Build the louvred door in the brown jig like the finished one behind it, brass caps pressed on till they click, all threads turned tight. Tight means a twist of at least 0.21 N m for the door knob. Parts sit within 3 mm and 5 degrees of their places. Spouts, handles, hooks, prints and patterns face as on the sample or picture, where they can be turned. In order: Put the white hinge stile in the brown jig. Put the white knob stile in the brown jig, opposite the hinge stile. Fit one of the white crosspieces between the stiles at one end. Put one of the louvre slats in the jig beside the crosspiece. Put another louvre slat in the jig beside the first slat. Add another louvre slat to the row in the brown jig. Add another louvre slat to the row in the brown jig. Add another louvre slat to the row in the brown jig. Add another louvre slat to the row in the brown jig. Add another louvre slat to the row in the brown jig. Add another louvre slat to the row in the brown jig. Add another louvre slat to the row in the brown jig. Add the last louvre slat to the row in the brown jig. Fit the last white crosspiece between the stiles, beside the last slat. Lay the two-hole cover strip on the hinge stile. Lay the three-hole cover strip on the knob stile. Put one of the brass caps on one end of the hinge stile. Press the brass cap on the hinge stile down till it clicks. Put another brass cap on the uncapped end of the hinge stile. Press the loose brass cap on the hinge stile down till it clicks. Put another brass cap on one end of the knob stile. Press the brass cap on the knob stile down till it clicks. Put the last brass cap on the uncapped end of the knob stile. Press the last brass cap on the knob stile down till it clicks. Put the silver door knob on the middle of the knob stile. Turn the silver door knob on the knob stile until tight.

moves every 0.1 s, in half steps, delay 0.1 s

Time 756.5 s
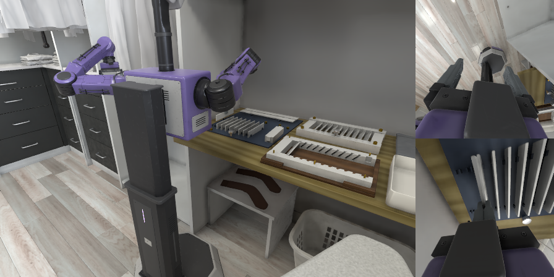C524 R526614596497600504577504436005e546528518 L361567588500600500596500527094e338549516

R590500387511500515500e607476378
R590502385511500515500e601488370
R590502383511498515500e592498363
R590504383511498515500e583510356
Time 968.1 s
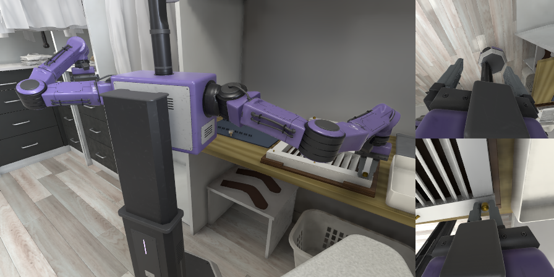C524 R640622428500600500579500439022e569565382 L350567534500600500591500542094e339548460

Re502504502
R500492500
hold
hold
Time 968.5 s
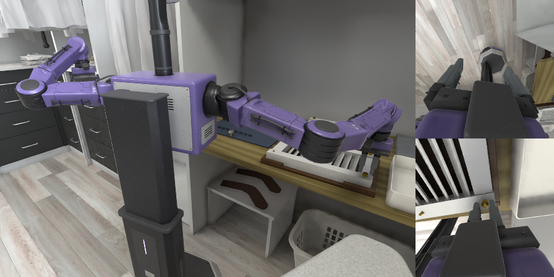C524 R640618428500600500579500439022e569566382 L350567534500600500591500542094e339548460

hold
R500500500500500500478
hold
hold
hold
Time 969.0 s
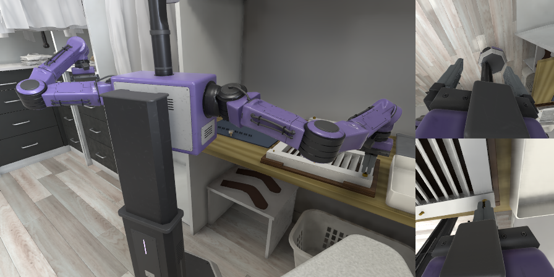C524 R640618428500600500579500439000e569565382 L350567534500600500591500542094e339548460

R500504500
R500510500
R500518500
R500522500
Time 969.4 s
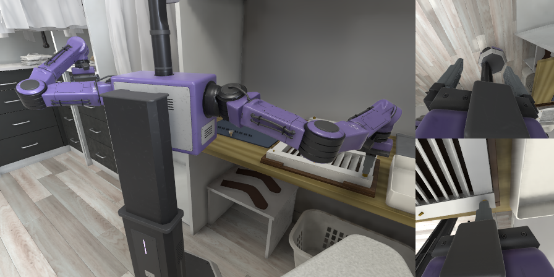C524 R640619428500600500579500439000e569566382 L350567534500600500591500542094e339549460

R500528500
R500536500
R502540500
hold
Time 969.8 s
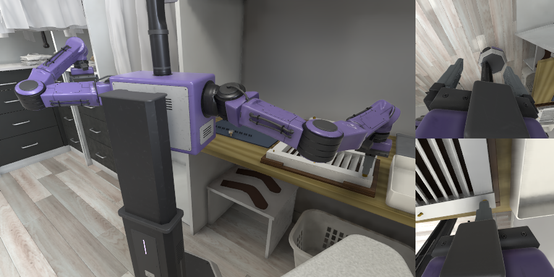C524 R639619428502600500579499439000e569566382 L349567534501600500591500542094e339549460

R502530500
R502514500
R502502502
R502496502
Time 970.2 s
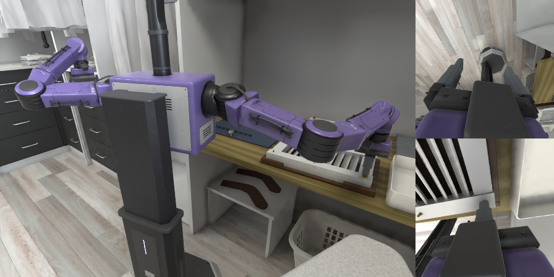C524 R639619427501600500579499439000e569566382 L350567534500600500591500542094e339549460

R502492502
hold
hold
hold
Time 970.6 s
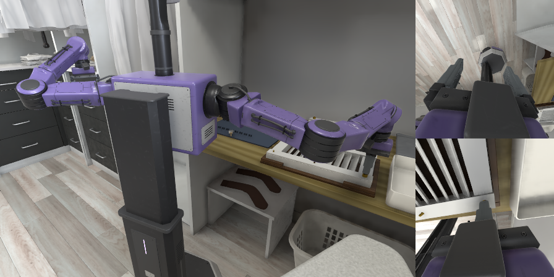C524 R640619428500600500579500439000e569565382 L351567534500600500591500542094e339549460

hold
hold
hold
R496486504500500500529
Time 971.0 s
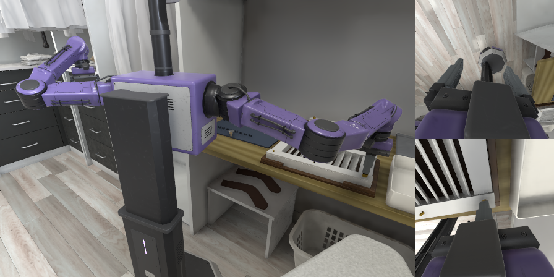C524 R640618428500600500579500439000e569565382 L350567534500600500591500542094e339548460

R489476511
R467474535
R445484561
R421492585
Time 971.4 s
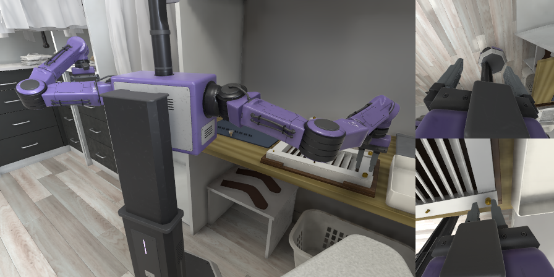C524 R637615430500600500579500439029e569564382 L350567534500600500591500542094e339548460

R409496601e500494498
R399500608e509494507
R396500612
R394500614
